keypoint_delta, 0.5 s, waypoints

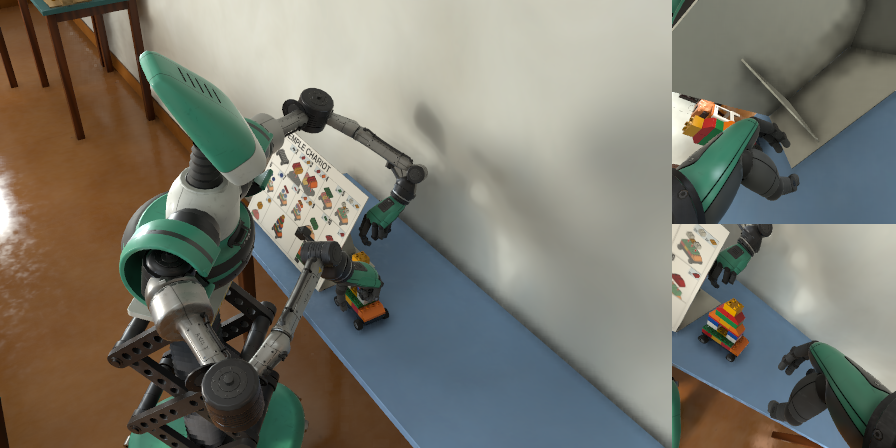R 72 1054 1039, 0 100 -1, 84 1 54, 48, tips 15 15 124, 24 78 125, 7 78 125, -10 40 66, -22 39 59. L 143 1202 1436, -1 100 1, 88 0 48, 41, tips 15 -19 124, 24 -75 125, 6 -75 125, -10 -40 66, -21 -39 60. Base. Camera 1285, 2 63 78, 100 -3 0

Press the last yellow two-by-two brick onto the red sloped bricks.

done
